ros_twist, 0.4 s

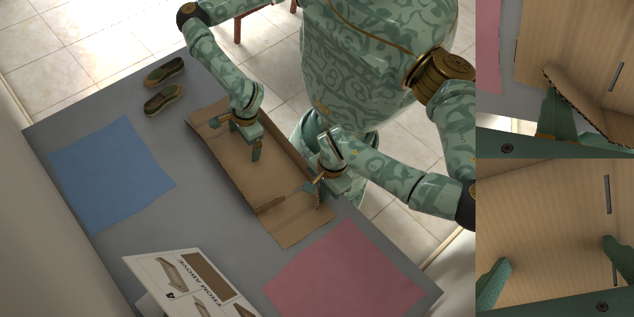R 434 -40 15, -1 0 -100, -8 -100 0, 110. L 371 224 29, 1 12 -99, -7 -99 -12, 0. Base. Camera 830 430 926, -33 -41 -85, -80 60 2

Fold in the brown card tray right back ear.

right_twist: {linear: {x: 0.000, y: 0.000, z: 0.000}, angular: {x: 0.00, y: 0.00, z: 0.00}}
right_gripper: {position: 0.110}
left_twist: {linear: {x: 0.061, y: -0.032, z: 0.006}, angular: {x: -0.35, y: 0.03, z: 0.00}}
left_gripper: {position: 0.000}
cmd_vel: {linear: {x: 0.000, y: 0.000}, angular: {z: 0.000}}
